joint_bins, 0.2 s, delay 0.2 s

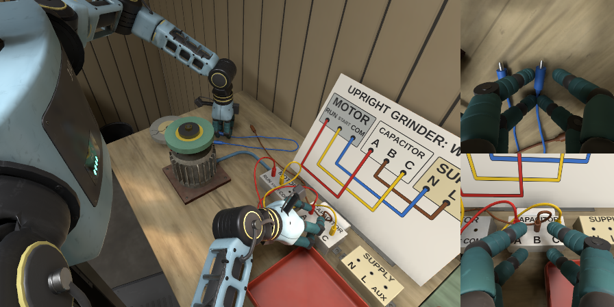R joints 6 30 -49 118 -17 -60 139, 479 -79 895, 80 15 -58, 22 -97 6, 22, tips 19 -19 131, 19 19 131, -19 20 131, -19 -20 131. L joints 66 66 -100 97 75 -62 -86, 419 346 815, -2 1 -100, 53 85 0, 19, tips 19 25 131, 19 -10 131, -19 -7 131, -19 7 130. Torso joints 764. Base. Camera 216 -342 1453, 22 66 -72, 95 -33 -2

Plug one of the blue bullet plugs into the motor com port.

128 128 128 128 128 128 128 51 128 128 128 128 128 128 128 128 128 128 128 128 128 128 128 128 128 128 128 27 128 128 128 128 128 128 128 128 128 128 128 128 128 128 128 128
